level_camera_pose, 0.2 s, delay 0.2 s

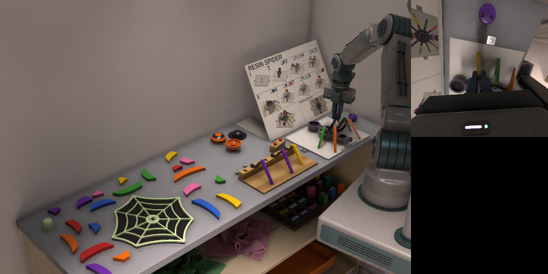R 506 1040 1980, 0 100 0, 84 0 -54, 8. Base. Camera 1108, 0 50 87, 100 0 0
R627760745500600500584500446008 B500500500

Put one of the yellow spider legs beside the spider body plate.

R627762745500600501584501446000
